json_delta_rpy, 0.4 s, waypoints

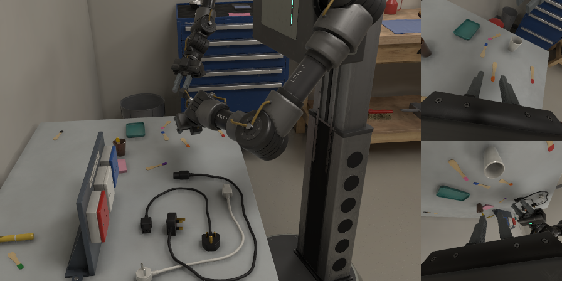R 340 -349 151, 55 57 -61, -72 69 0, 24. L 377 -155 87, 3 -75 -66, -100 -4 0, 36. Base. Camera 760 1165 753, -30 -84 -46, -94 34 -2

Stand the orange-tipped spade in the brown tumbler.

{"right": {"position": {"x": -0.1, "y": 0.4, "z": 0.1}}, "left": {"position": {"x": -11.0, "y": -30.7, "z": -49.2}, "rotation": {"roll": 1.0, "pitch": -0.2, "yaw": -0.4}}}
